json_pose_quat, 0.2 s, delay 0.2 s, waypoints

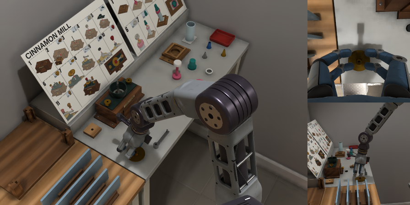R 757 -92 36, 27 0 -96, 0 -100 0, 27, tips 19 -22 130, 18 21 130, -18 21 130, -18 -20 130. Camera 252 534 1194, 36 -55 -75, -83 -55 1
{"arm": {"position": [0.757, -0.092, 0.036], "rotation": [0.001, 0.990, -0.001, 0.138], "gripper": 0.027, "thumb": [0.019, -0.022, 0.130], "index": [0.018, 0.021, 0.130], "middle": [-0.018, 0.021, 0.130], "ring": [-0.018, -0.020, 0.130]}}

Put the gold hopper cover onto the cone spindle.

{"arm": {"position": [0.757, -0.092, 0.012], "thumb": [0.019, -0.022, 0.131], "index": [0.018, 0.022, 0.131], "middle": [-0.018, 0.022, 0.131], "ring": [-0.018, -0.022, 0.130]}}
